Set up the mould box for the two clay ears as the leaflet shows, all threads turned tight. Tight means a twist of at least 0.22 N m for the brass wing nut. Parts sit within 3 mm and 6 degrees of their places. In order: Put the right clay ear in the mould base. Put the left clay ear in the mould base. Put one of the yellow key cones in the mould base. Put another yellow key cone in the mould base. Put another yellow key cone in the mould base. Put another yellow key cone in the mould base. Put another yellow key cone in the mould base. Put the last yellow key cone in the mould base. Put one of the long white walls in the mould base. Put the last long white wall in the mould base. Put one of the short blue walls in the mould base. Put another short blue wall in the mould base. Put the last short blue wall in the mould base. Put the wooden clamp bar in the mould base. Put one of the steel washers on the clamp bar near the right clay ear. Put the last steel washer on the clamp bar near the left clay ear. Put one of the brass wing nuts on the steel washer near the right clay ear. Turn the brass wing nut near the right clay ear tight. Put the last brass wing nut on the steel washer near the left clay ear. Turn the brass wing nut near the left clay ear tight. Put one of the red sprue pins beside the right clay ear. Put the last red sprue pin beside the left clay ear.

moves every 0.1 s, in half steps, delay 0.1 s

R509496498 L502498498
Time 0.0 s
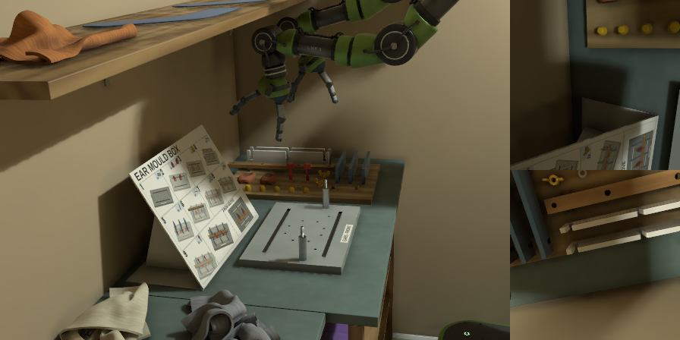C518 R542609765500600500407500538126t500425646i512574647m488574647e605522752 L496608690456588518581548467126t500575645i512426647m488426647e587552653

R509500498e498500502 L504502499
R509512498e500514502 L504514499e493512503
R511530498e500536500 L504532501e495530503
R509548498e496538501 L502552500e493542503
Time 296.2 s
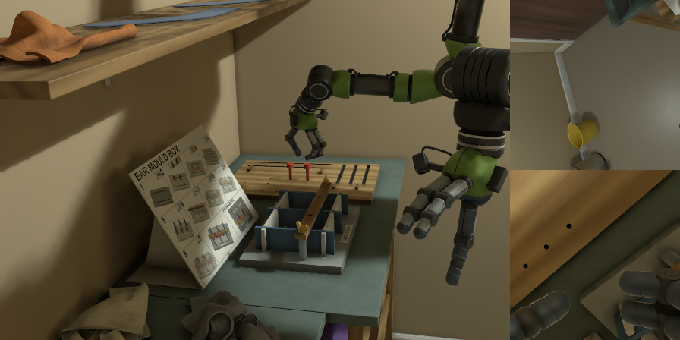C518 R529635692500600499563499422033t500475630i512524630m488524631e624576658 L550589437448569450550572548126t500575645i512426647m488426647e632559514

R518514636502508500500
R517524632500508500500
R516542619500506500500
R513556602502506500500
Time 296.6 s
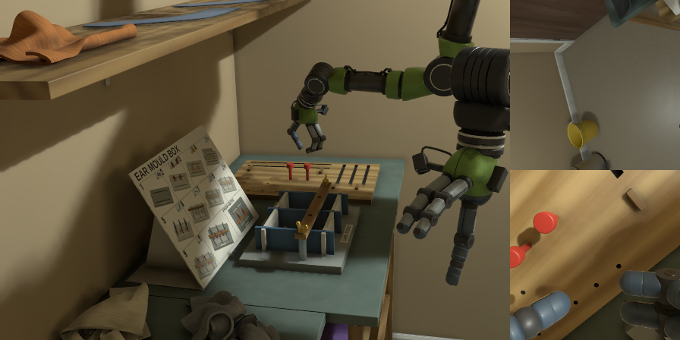C518 R531638715500600499559499419033t500475630i512524630m488524631e619575663 L550589437448569450550572548126t500575645i512426647m488426647e632559514

R509562571502504500500
R506558540
R503538515
hold
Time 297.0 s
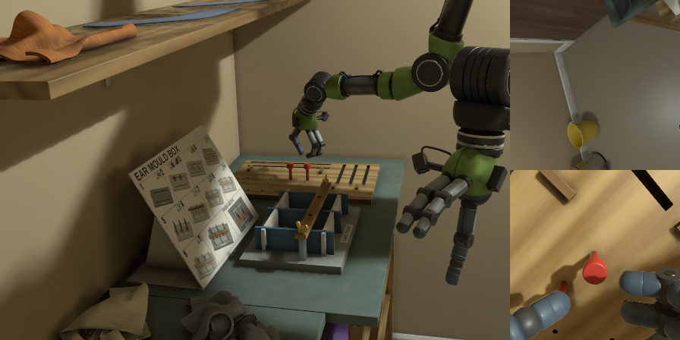C518 R533647729501600499557499418033t500475630i512524630m488524631e614573669 L550589437448569450550572548126t500575645i512426647m488426647e632559514

R502504500
hold
hold
hold
hold
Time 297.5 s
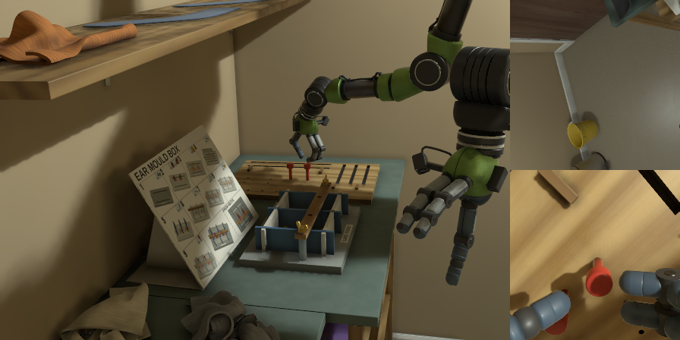C518 R533650729500600499557499418033t500475630i512524630m488524631e613573670 L550589437448569450550572548126t500575645i512426647m488426647e632559514

R502500498
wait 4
R502502500
R502508498
R502512498502500500500
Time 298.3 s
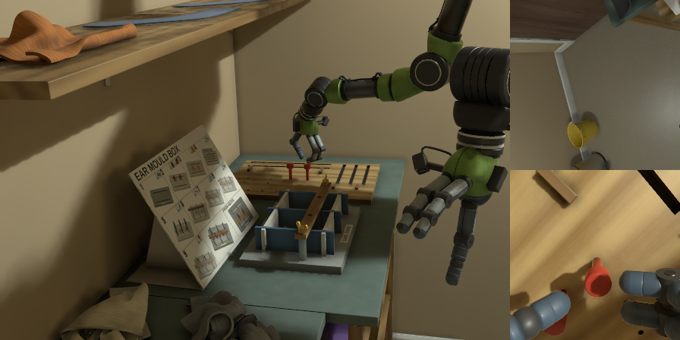C518 R533650729500600499557499418033t500475630i512524630m488524631e613573669 L550589437448569450550572548126t500575645i512426647m488426647e632559514

R502512498
R502512500
R502510500
R502510502
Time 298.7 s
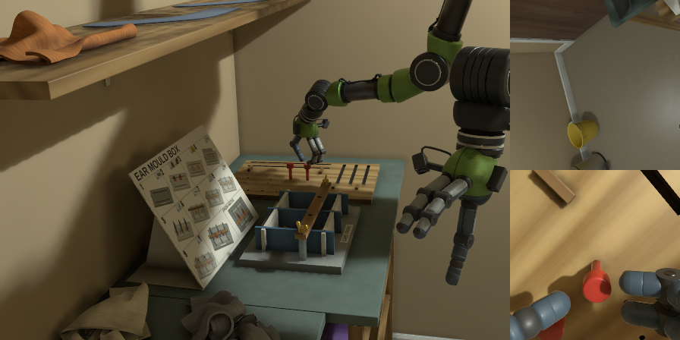C518 R533652729500600500557500418033t500475630i512524630m488524631e613573669 L550589437448569450550572548126t500575645i512426647m488426647e632559514

R502510500
R502512500
R502512500
R502512500
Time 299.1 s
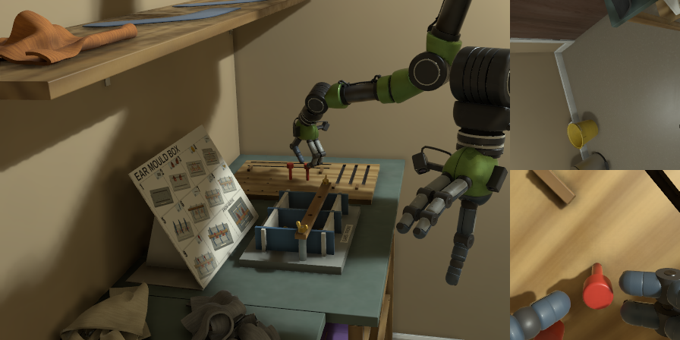C518 R533654729500600500557500418033t500475630i512524630m488524631e613573670 L550589437448569450550572548126t500575645i512426647m488426647e632559514

R502510500
R502506500
R502502500
hold
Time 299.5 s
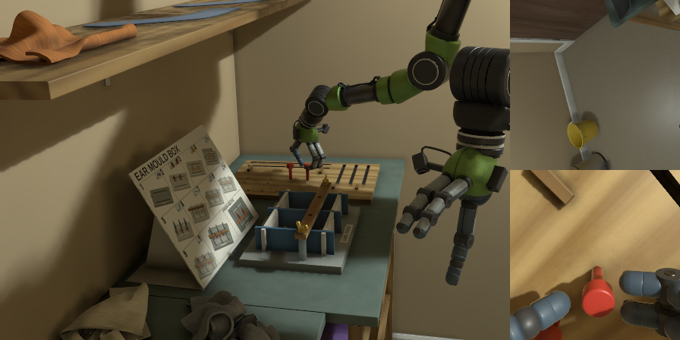C518 R533656729500600500557500418033t500475630i512524630m488524631e612572670 L550589437448569450550572548126t500575645i512426647m488426647e632559514

hold
Rt500505500i500495500m500495500
hold
Rt500505500m500495500
Rt500505500i500495500m500495500
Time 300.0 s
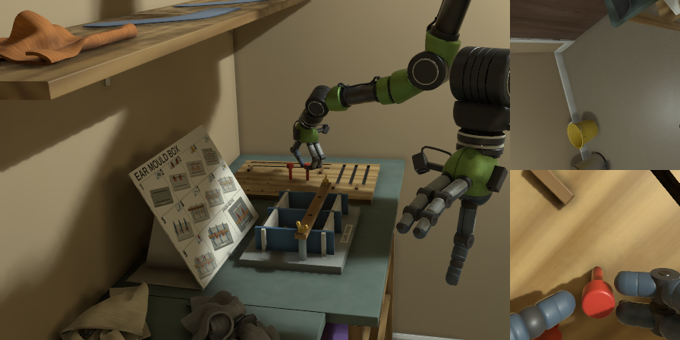C518 R533656729500600500557500418025t500479630i512520630m488520631e612572670 L550589437448569450550572548126t500575645i512426647m488426647e632559514

Rt500505500i500495500m500495500
Rt500505500i500495500m500495500
Rt500505500i500495500m500495500
Rt500500499i500498500m500499500
Rt500503498i500499499m500498499
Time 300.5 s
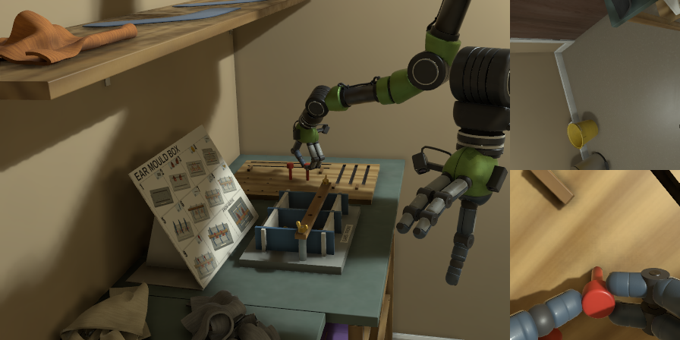C518 R533656729500600500557500418015t500484630i512516631m488515631e612572670 L550589437448569450550572548126t500575645i512426647m488426647e632559514

Rt500506496i500497498m500496497
Rt500508496i500496498m500495497
hold
R502496500i500495497m500494497
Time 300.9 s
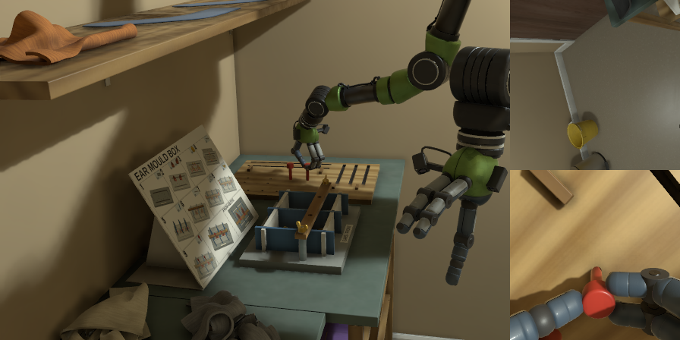C518 R533656729500600500557500418014t500485629i512516631m488516631e612572670 L550589437448569450550572548126t500575645i512426647m488426647e632559514

R502494500i500494497
R502490500
R502486500
R502474500
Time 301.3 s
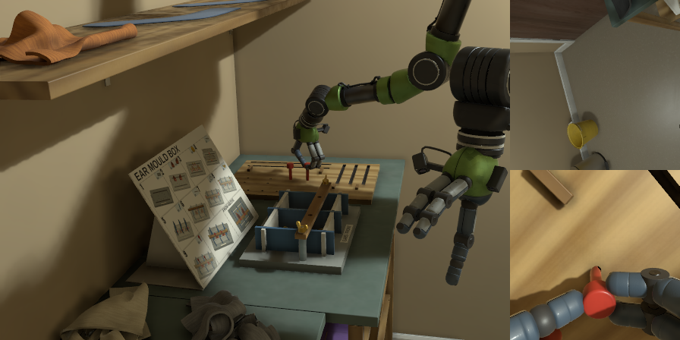C518 R533656729500600500557500418014t500485629i512516630m488516631e612573670 L550589437448569450550572548126t500575645i512426647m488426647e632559514

R502454498
R502430488500496502500
R501406472500492500500
R502400445498488500500
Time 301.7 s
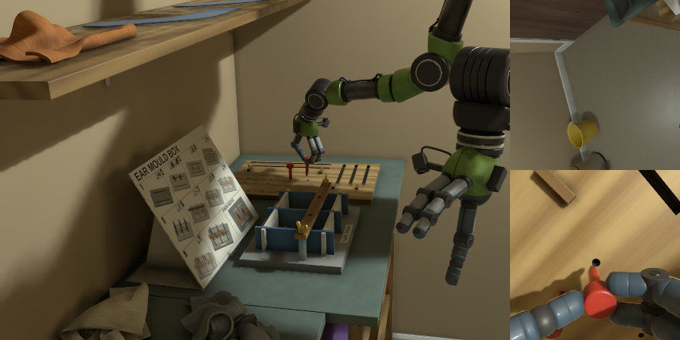C518 R533649728500600500557500418013t500486628i512516631m488516631e614573669 L550589437448569450550572548126t500575645i512426647m488426647e632559514

R502406417498482500500
R503426393498476500500
R504446376500472500500t500505498
R503466368498470500500
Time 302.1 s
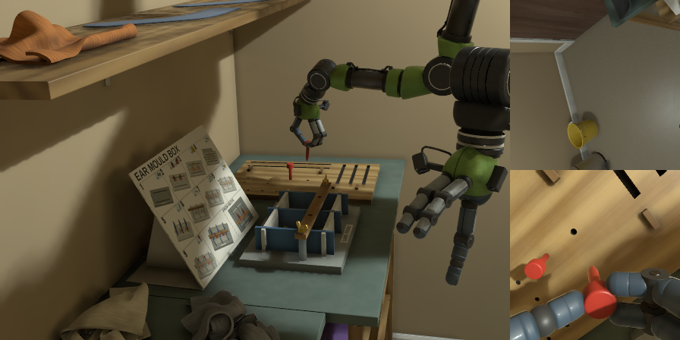C518 R533634717500600500565500424013t500486628i512516631m488516631e621575663 L550589437448569450550572548126t500575645i512426647m488426647e632559514

R504482364498468500500
R502492362498468500500
R502498362498468500500
R502500362498468500500
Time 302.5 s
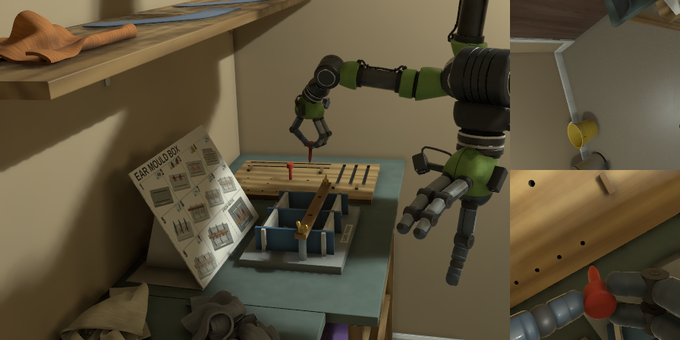C518 R533629694500600500577500436013t500486628i512516631m488516631e629576657 L550589437448569450550572548126t500575645i512426647m488426647e632559514

R502500362498468500500
R504500362498468500500
R502500362498468500500
R504504364498470500500
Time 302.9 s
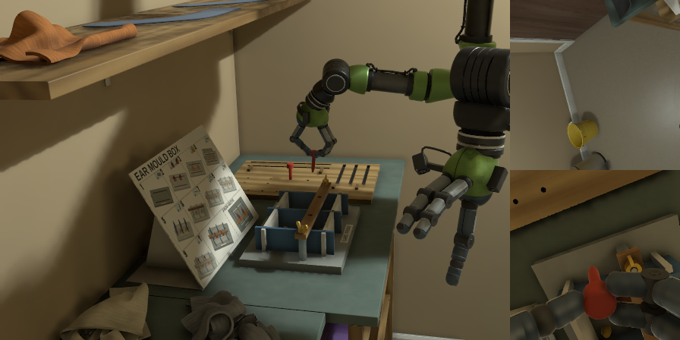C518 R533629671500600501587500451013t500486628i512516631m488516631e635576655 L550589437448569450550572548126t500575645i512426647m488426647e632559514

R501506368498470500500
R502510386498474500500
R500518414498480500500
R502518447498488500500t500504499m500493496
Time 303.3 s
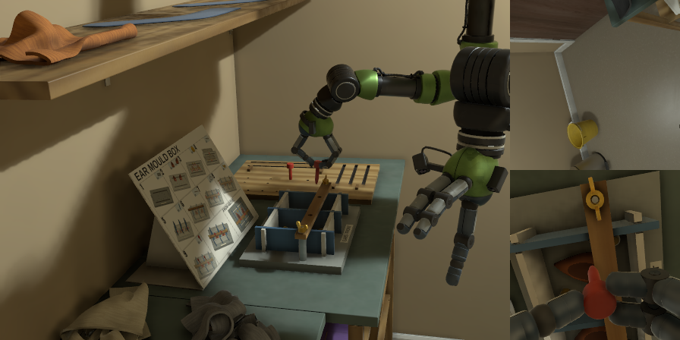C518 R534630649500600501594500467013t500486628i512516631m488516631e636576656 L550589437448569450550572548126t500575645i512426647m488426647e632559514

R501514474
hold
hold
R502500502
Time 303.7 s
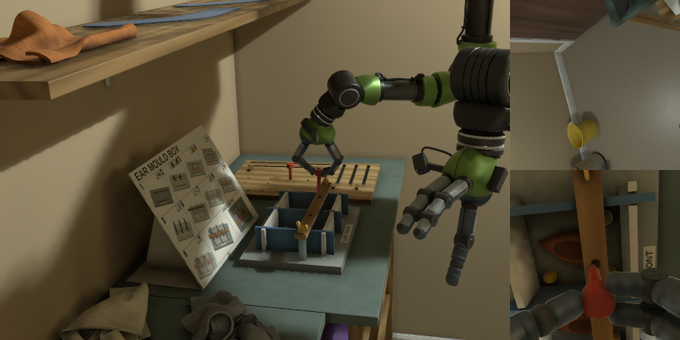C518 R533633642501600500596499472013t500485629i512515630m488515631e635576655 L550589437448569450550572548126t500575645i512426647m488426647e632559514

hold
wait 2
R502502502498498498500
R500506502496498489500
R500510502494498487500
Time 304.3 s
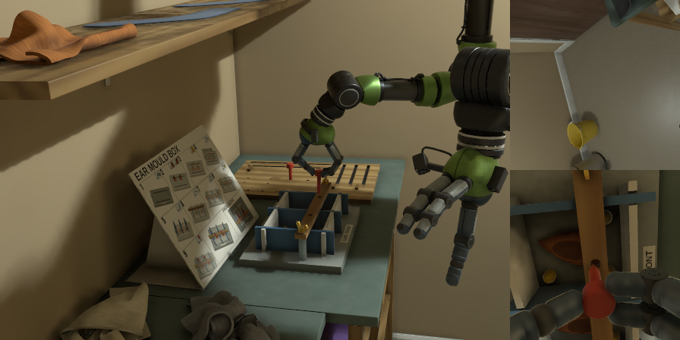C518 R534633642501600500596499473013t500485629i512515630m488515631e635576655 L550589437448569450550572548126t500575645i512426647m488426647e632559514

R500512502
R500514502
R502514502
R502512500
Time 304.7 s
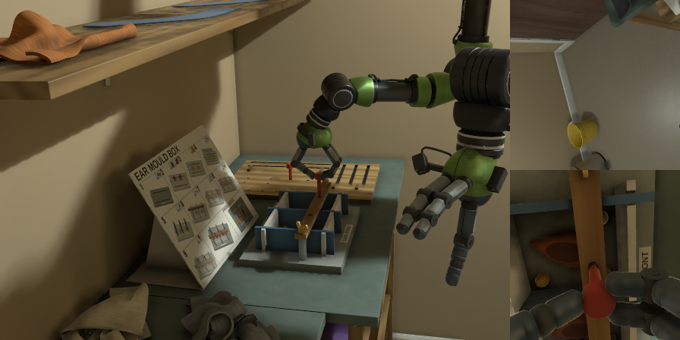C518 R533635642507600498596493473013t500485629i512515630m488515631e632576655 L550589437448569450550572548126t500575645i512426647m488426647e632559514

R504514501
R504514501
R502514502
R500514502
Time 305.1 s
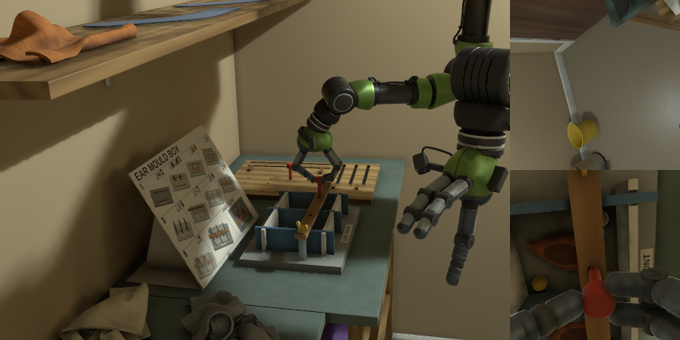C518 R534638642507600498596493473013t500485629i512515630m488515631e632576655 L551589437448569450550572548126t500575645i512426647m488426647e632560514

R500514502
R502514502
R502514502
R502512502
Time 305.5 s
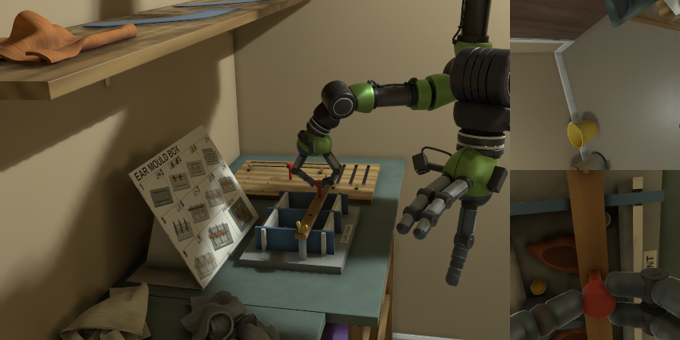C518 R533640642507600498596493473013t500485629i512515630m488515631e631576655 L550589437448569450550572548126t500575645i512426647m488426647e632559514

R502514502
R502514500
R502514500
R502514500
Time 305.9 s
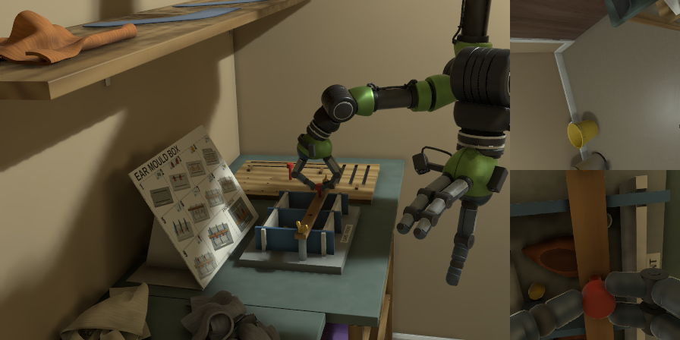C518 R533643642507600498596493473013t500485629i512515630m488515631e631576655 L550589437448569450550572548126t500575645i512426647m488426647e632559514

R502514502
R502514502
R502514502
R502512500i500494496
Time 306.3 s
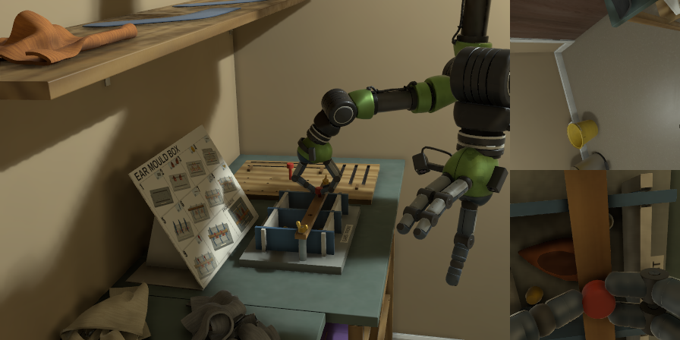C518 R533645642507600498596493473013t500485629i512515630m488515631e631576655 L550589437448569450550572548126t500575645i512426647m488426647e632559514

R502514500
R502510500
R502506502
hold
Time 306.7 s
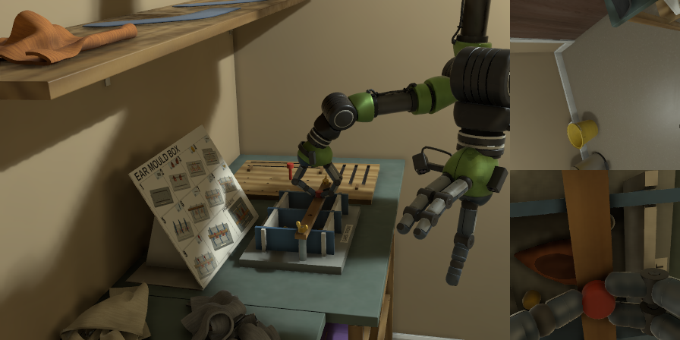C518 R533647642507600498596493473013t500485629i512515630m488515631e631576655 L550589437448569450550572548126t500575645i512426647m488426647e632559514

R502500502
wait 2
Rt500502499i500497498m500497498
Rt500501500i500499500m500499500
Rt500498500i500502500m500502500
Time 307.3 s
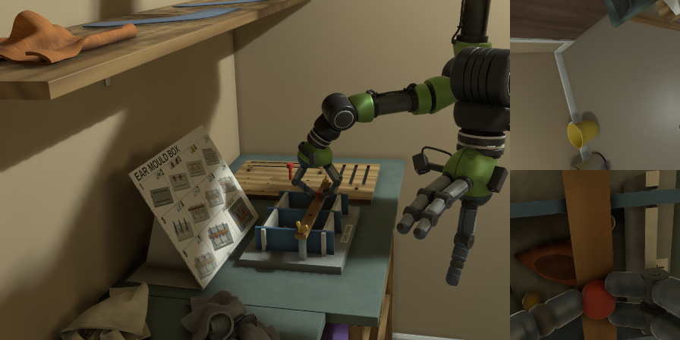C518 R533648642507600498596493473014t500485629i512515630m488515631e631576655 L550589437448569450550572548126t500575645i512426647m488426647e632559514

Rt500497500i500503500m500503500
Rt500496500i500504500m500504500
Rt500492500i500508500m500508500
Ri500506500m500506500
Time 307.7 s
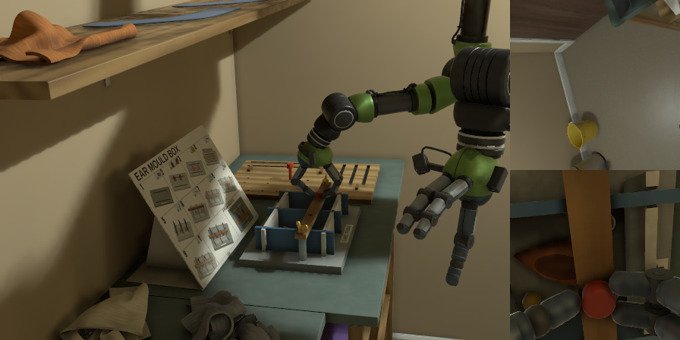C518 R533648642507600498596493473021t500481630i512519631m488519631e631576655 L550589437448569450550572548126t500575645i512426647m488426647e632559514

hold
hold
hold
R502488502
R502468502
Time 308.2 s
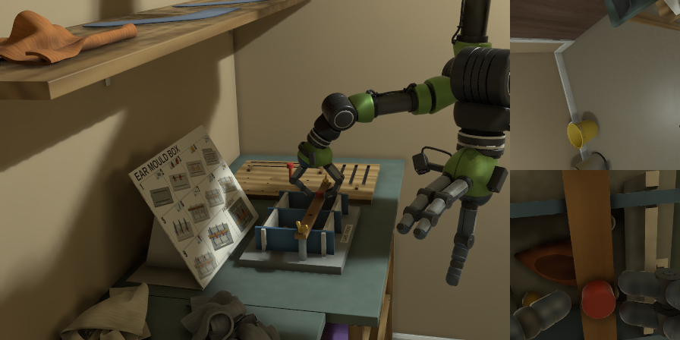C518 R533648642507600498596493473032t500475630i512524631m488524631e631576655 L550589437448569450550572548126t500575645i512426647m488426647e632559514

R497452524500504500500
R492446560502510500500
R487454597502516502500
R482466623502520502500
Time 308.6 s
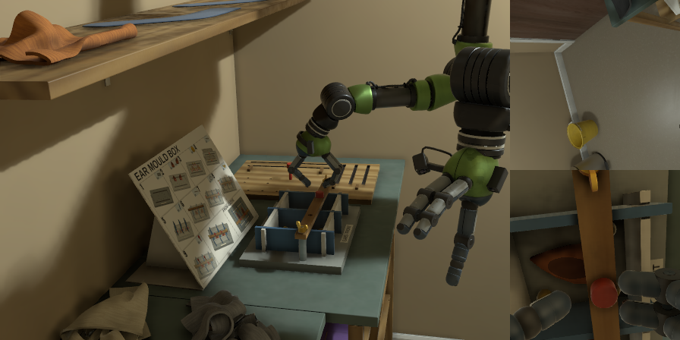C518 R533640648506600498595493470032t500475630i512524631m488524631e631576655 L550589437448569450550572548126t500575645i512426647m488426647e632559514

R482480635502522502500
R481488641502522502500
R480494643502524502500
R480496643504524503500
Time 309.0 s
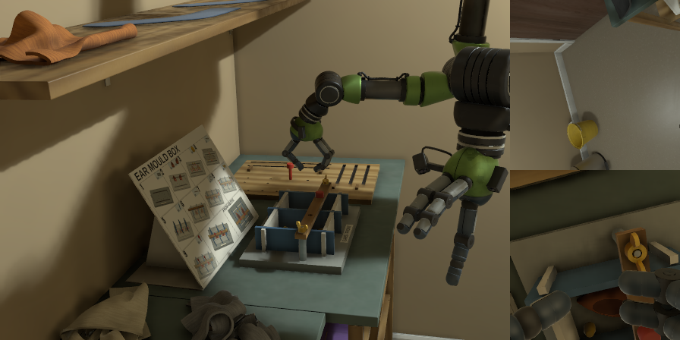C518 R529637669505600497591494459032t500475630i512524631m488524631e629576656 L550589437448569450550572548126t500575645i512426647m488426647e632559514

R480498643504524503500
R480500643504522503500
R480500643504522503500
R481502641504524503500
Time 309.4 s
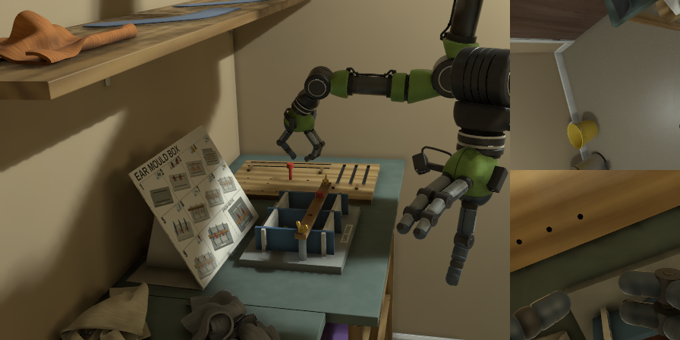C518 R526637693503600497585496447032t500475630i512524631m488524631e623576659 L550589437448569450550572548126t500575645i512426647m488426647e632559514

R481506641504524503500
R481512641504524503500
R482524633504522503500
R484542623504520503500
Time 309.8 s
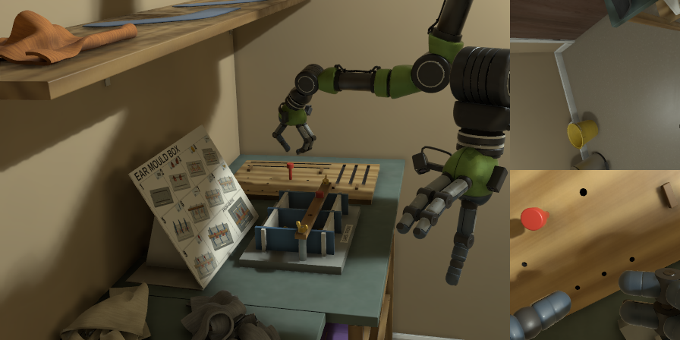C518 R522639716502600498577497436032t500475630i512524631m488524631e613573666 L550589437448569450550572548126t500575645i512426647m488426647e632559514

R487554597504516503500
R492558564
R496548530502506502500
R500528510
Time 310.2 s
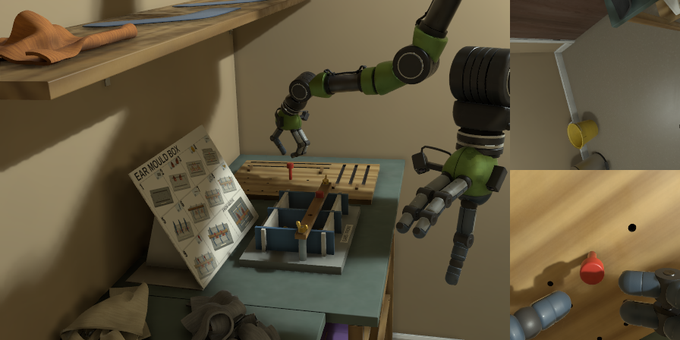C518 R520647732501600499571499429032t500475630i512524631m488524631e603569675 L550589437448569450550572548126t500575645i512426647m488426647e632560514

hold
hold
hold
hold
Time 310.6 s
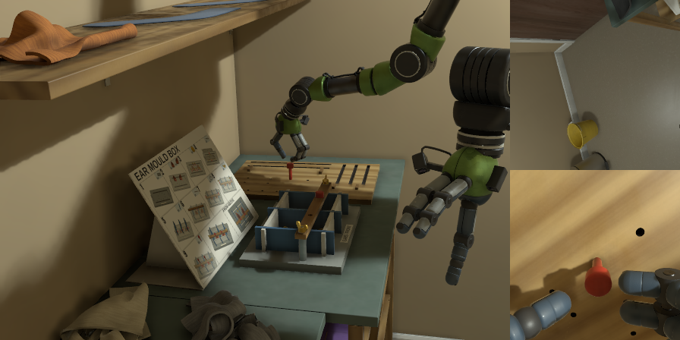C518 R520650732500600499570499429032t500475630i512524631m488524631e602568676 L550589437448569450550572548126t500575645i512426647m488426647e632560514

R502500500
R502504498500498500500
R502508498502498500500
R502510498
R502510500
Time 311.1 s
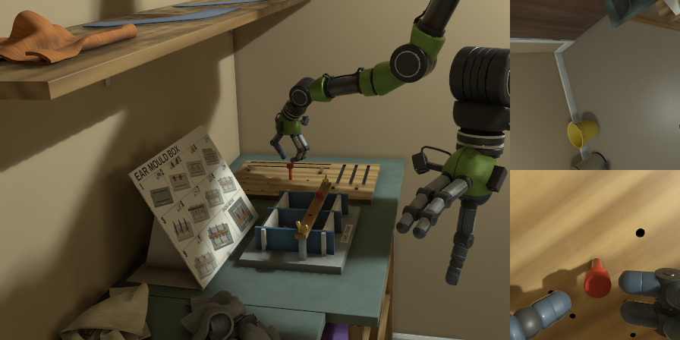C518 R520651732500600500571499429032t500475630i512524631m488524631e602568676 L550589437448569450550572548126t500575645i512426647m488426647e632560514

R502512500
R502512500
R502512500
R502510500
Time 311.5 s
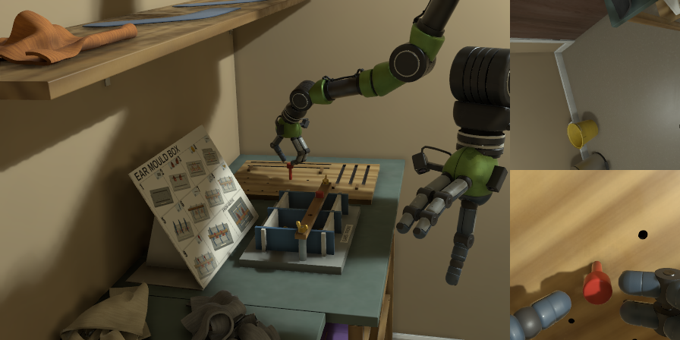C518 R520652732500600500571500429032t500475630i512524631m488524631e601568677 L550589437448569450550572548126t500575645i512426647m488426647e632560514

R502510500
R502510500
R502512498
R502512498
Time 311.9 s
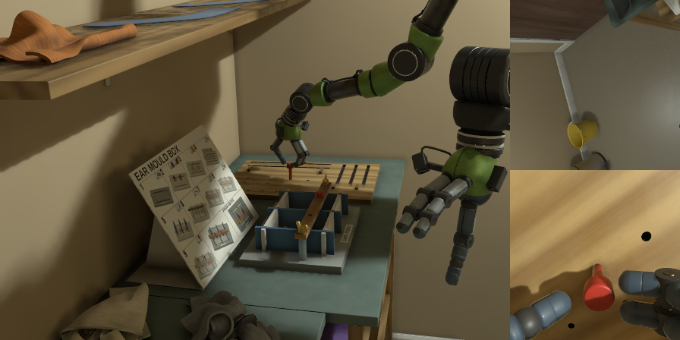C518 R519655732500600500571500429032t500475630i512524631m488524631e600567677 L550589437448569450550572548126t500575645i512426647m488426647e632560514

hold
hold
hold
hold
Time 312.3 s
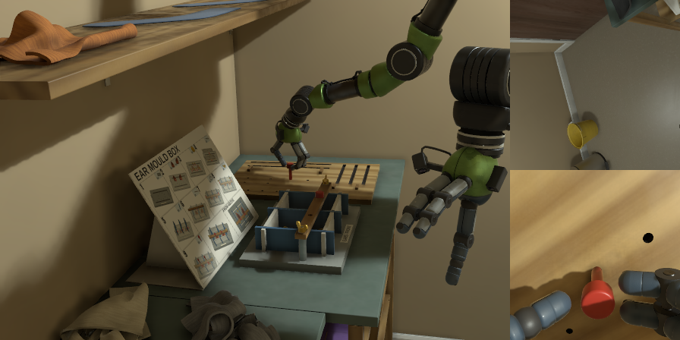C518 R520656732500600500571500429032t500475630i512524631m488524631e600567678 L550589437448569450550572548126t500575645i512426647m488426647e632560514

Rt500505500i500495500m500495500
hold
Rt500505500i500495500m500495500
Rt500505500i500495500m500495500
Rt500505500i500495500m500495500
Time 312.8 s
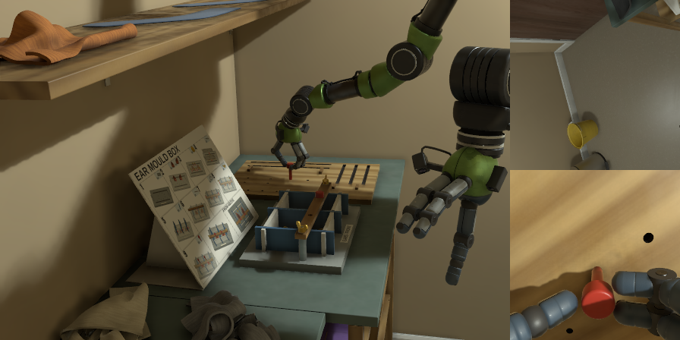C518 R519656732500600500571500429022t500480629i512519631m488519631e600567678 L550589437448569450550572548126t500575645i512426647m488426647e632560514

Rt500505500i500495500m500495500
Rt500505500i500495500m500495500
Rt500501499i500499499m500499499
Rt500503497i500497498m500498498
Rt500506496i500496497m500496497
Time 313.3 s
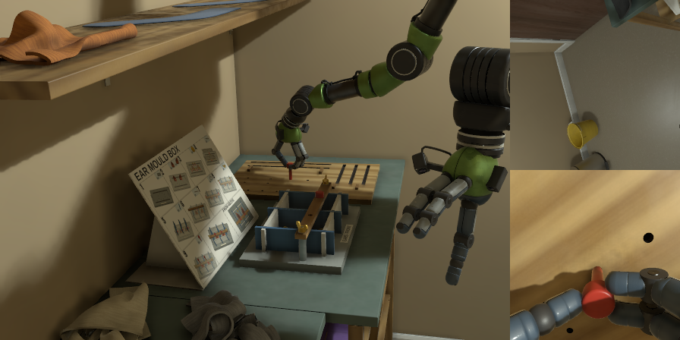C518 R519656732500600500571500429014t500484630i512515631m488515631e600567678 L550589437448569450550572548126t500575645i512426647m488426647e632560514

R502496500t500507496i500495497m500495497
R502494500i500495498
R502490500m500495498
R502486500
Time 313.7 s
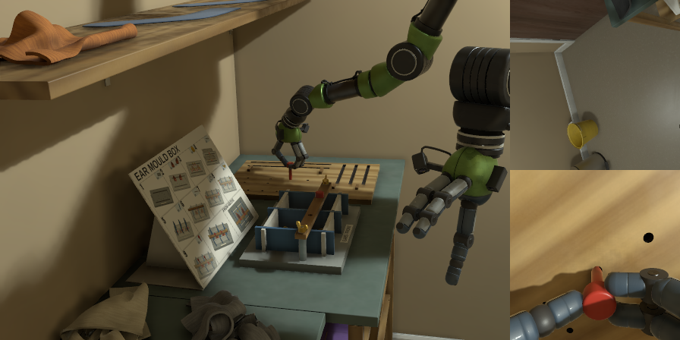C518 R519656732500600500571500429013t500485628i512515630m488515630e600567678 L550589437448569450550572548126t500575645i512426647m488426647e632560514

R502472498
R502454498
R504430489500498500500
R503408472500496500500
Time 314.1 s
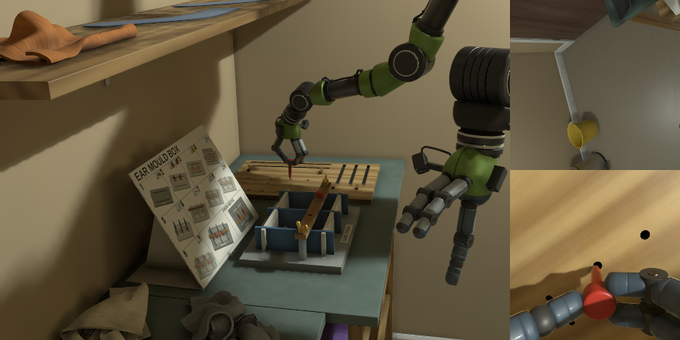C518 R519652732500600500571500429013t500485628i512515630m488515630e601568677 L550589437448569450550572548126t500575645i512426647m488426647e632560514

R504400446500494500500
R506406418500490500500
R508426394498488500500
R508448377498484500500
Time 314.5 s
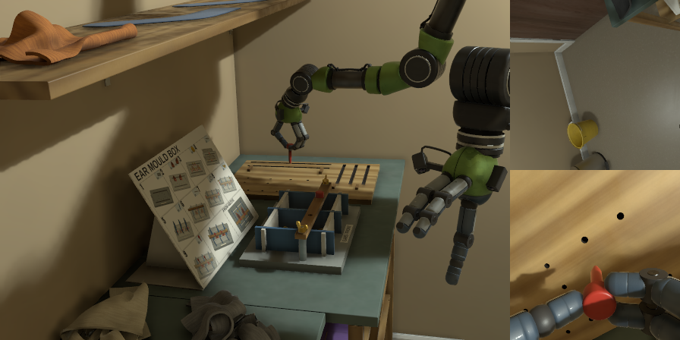C518 R520637725500600501573501431013t500485628i512515630m488515630e608571671 L550589437448569450550572548126t500575645i512426647m488426647e632560514

R509466367498484498500
R508482365498484498500
R508490363498484500500
R508496363498482500500
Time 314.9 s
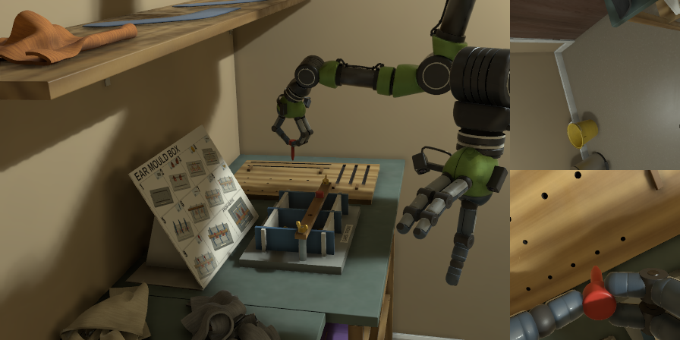C518 R521630704500600501579500438013t500485628i512515630m488515630e616574663 L550589437448569450550572548126t500575645i512426647m488426647e632560514

R508498363498482500500
R508498363498484500500
R508500363498484500500
R508500365498484500500
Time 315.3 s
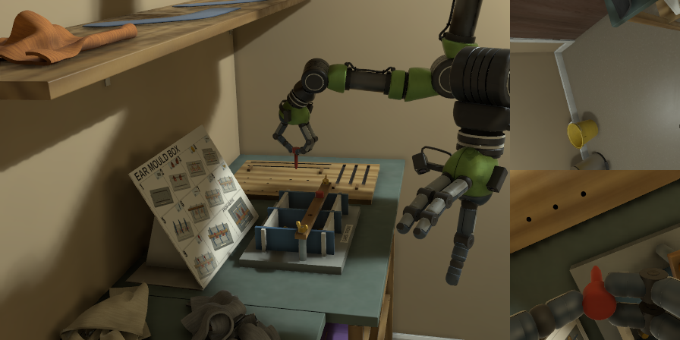C518 R522630681500600500584500446013t500485628i512515630m488515630e622576658 L550589437448569450550572548126t500575645i512426647m488426647e632559514

R508500365498482500500
R508498365498484500500
R508498363498484500500
R508498363498484500500
